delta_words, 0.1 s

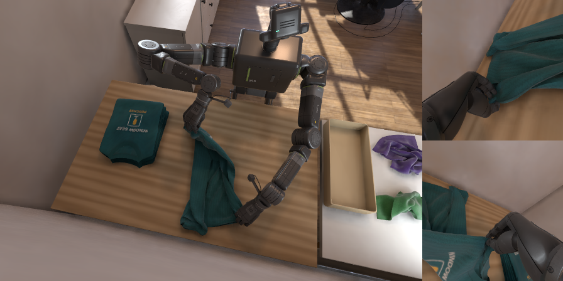R -80 868 435, -11 98 -14, -60 -18 -78, 0, tips 15 40 125, 22 52 126, 2 47 125, -13 47 122, -28 49 110. L 133 1053 97, -3 100 -2, 81 4 59, 17, tips 15 -31 125, 21 -63 125, 4 -63 125, -13 -64 121, -28 -63 110. Base. Camera 1070, -1 92 40, 100 1 0

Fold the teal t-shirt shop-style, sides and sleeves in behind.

R right 0 tipaway 0t505537480i497475488m503490495r500500500l500500500 L down 3 tipaway 0 close 9t500495500i500504500m500505500r500504500l500506500 B500500500
